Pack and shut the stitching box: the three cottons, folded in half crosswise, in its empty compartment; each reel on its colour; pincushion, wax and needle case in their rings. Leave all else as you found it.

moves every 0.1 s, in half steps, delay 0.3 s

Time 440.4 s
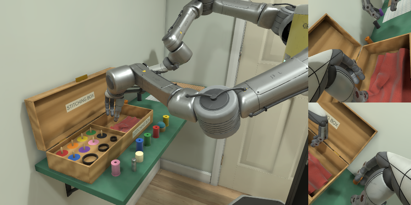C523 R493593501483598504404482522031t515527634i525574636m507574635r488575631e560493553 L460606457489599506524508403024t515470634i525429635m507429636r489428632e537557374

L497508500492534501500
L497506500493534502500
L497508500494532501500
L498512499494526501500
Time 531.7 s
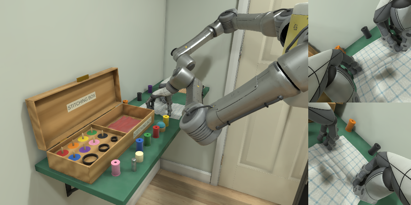C523 R518621538508600496403509522002t518546632i525559635m506571634r489562631e599516569 L508621505501600504588502453083t510500634i525401636m507399636r488405631e536584403

hold
Rt500499501i500500501
Rt500499500
R502496497r500499500 L500494497
R502490497 L500488497
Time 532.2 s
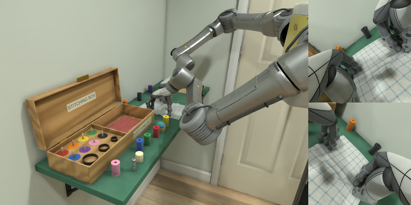C523 R518621538509599495403510522006t517542634i525559635m506571635r489561631e599516569 L508621505501600504588502453083t510500634i525401636m507399636r488405631e536584403

R502484497 L501484498t500501500i500497500m500498500r500494500
R501482498t499495501i500505500m500492501r500504500 L502484497i500499500m500500499
R501488498500502503500t499492500i500508499m500495500r500507500 L501488498i500499500r500496500
R504494498502502504500t499497500i500504500m500494500r500503500 L497494500499502502500t500493501i500503500m500502500r500502500
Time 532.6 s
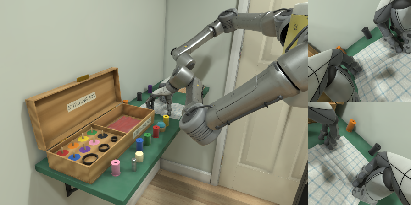C523 R518620538510599495403510522007t517542634i525559636m506572635r489560631e599515569 L508620505501600504588501453084t510500634i525400636m507399636r488404631e536584403

R507496498502502504500t499496500i500505500m500501500r500504500 L498496503499504502500t500499500i500500499m500502501r500502500
R505496496502502504500t500499500i500502500m500501500r500501500 L499496502t500498499i500503499m500503500r500503500
R505498496502504504500t499495500i500505500m500504500r500505500 L497496500500504500500i500504500m500505500r500504500
R507498498502504504500t500499500i500501500m500501500r500501500 L497498500t501497500i500505500m500505500r500504500
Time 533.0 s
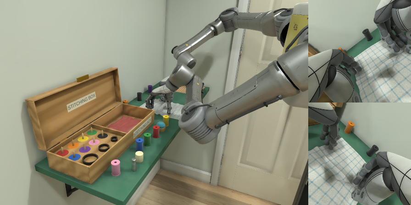C523 R519618538507600496403508524013t516536634i525565635m506566636r489566631e601514569 L507618506500600504588502452080t511497635i525401636m507401635r488401631e535583403

R507498498502502504500t499497500i500503500m500503500r500503500 L497498500500502500500t501495500i500506500m500505500r500505500
R507498498502502504500t500499500i500501500m500501500r500501500 L499496502500504500500t501494500i500505500m500504500r500504500
R507498498502502504500t499496500i500504500m500504500r500504500 L496496502499504502500t501495500i500505500m500505500r500505500
R507498498502504504500t500499500i500501500m500501500r500501500 Lt501495500i500504500m500505500r500504500
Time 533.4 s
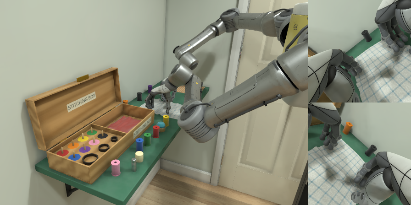C523 R519618538504600497404505526020t516533634i525569635m506569635r489569631e602515570 L507618506500600503587501450072t511495634i525407635m507407635r488406631e534582404

R507498498502504504500t499497500i500503500m500503500r500503500 L497496500500502500500t501495500i500505500m500505500r500505500
R507498498502502504500t500499500i500501500m500501500r500501500 L498496503500504500500t501495500i500505500m500504500r500504500
R504496498502502504500t499496500i500504500m500504500r500504500 L496496502499504502500t501495500i500505500m500505500r500505500
R504498498502502504500 L497498500497504500500t501495500i500504500
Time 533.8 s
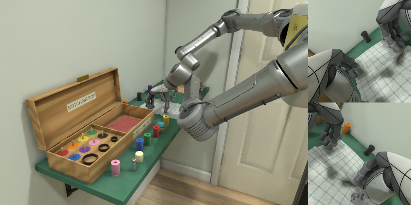C523 R521618538501600498404502528025t515530634i525572635m506572635r489572631e604516570 L506618507500600503585501448059t512488634i525413635m507413635r489412631e534581404

R505502496502502504500i500502500m500502500 L498502499t501496500
R505508496 L500506500t500496500i500502500m500501500
R502510497 L501510498t500501500i500500501
R501510498 L502512497t500499500i500501500
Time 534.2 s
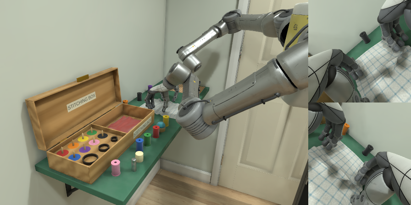C523 R521618538498600499404499530033t515526634i525575635m506576636r489576631e606517571 L505618508500600501584501446048t513482634i525418635m507418635r489417631e533580405

R501512498 L502512497i500499500
R501512498 L501510498
L501506498i500499500
R502506497
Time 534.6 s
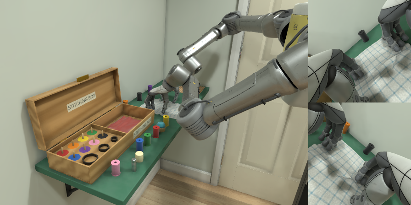C523 R521621538498600499405498530033t515526634i525575635m506576636r489576631e605519571 L505621508500600501584501446046t513481634i525419636m507418635r489417631e534581405

L500502497
hold
Rm500499500r500499500 Li500501500r500501500
Rt500502500i500499500r500496500 Lt500499500r500504500
R501506498500500500500t501509498i500496499m500497499r500494500 Lt501489499i500507499m500503500r500506500
